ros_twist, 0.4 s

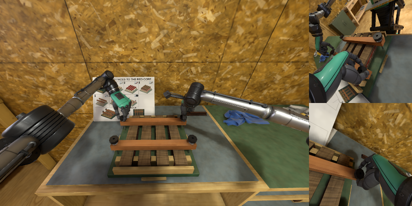R 578 -157 513, 1 -1 -100, 97 -24 1, 20, tips 8 23 124, 18 72 125, 6 45 63, -10 43 56, -22 42 51. L 572 173 514, -1 0 -100, 59 81 0, 11, tips 29 -30 123, 21 -67 124, 6 -45 63, -10 -43 56, -22 -42 51. Base. Head 0 26. Camera 132 0 870, 86 0 -52, 0 -100 0

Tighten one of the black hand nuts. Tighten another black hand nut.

right_twist: {linear: {x: 0.001, y: 0.000, z: 0.001}, angular: {x: 0.00, y: 0.00, z: 0.04}}
right_gripper: {position: 0.032}
right_thumb: {thumb_x: 0.010, thumb_y: -0.028, thumb_z: 0.001}
right_index: {index_x: -0.006, index_y: 0.015, index_z: 0.000}
right_middle: {middle_x: 0.000, middle_y: -0.003, middle_z: 0.018}
right_ring: {ring_x: 0.000, ring_y: -0.005, ring_z: 0.015}
right_little: {little_x: -0.001, little_y: -0.002, little_z: 0.010}
left_twist: {linear: {x: 0.000, y: 0.000, z: 0.000}, angular: {x: 0.00, y: 0.00, z: 0.00}}
left_gripper: {position: 0.000}
left_thumb: {thumb_x: -0.003, thumb_y: 0.001, thumb_z: 0.002}
left_index: {index_x: 0.000, index_y: 0.000, index_z: 0.000}
left_middle: {middle_x: 0.000, middle_y: 0.000, middle_z: 0.000}
left_ring: {ring_x: 0.000, ring_y: 0.000, ring_z: 0.000}
left_little: {little_x: 0.000, little_y: 0.000, little_z: 0.000}
cmd_vel: {linear: {x: 0.000, y: 0.000}, angular: {z: 0.000}}
head: {pan: 0.00, tilt: 0.00}
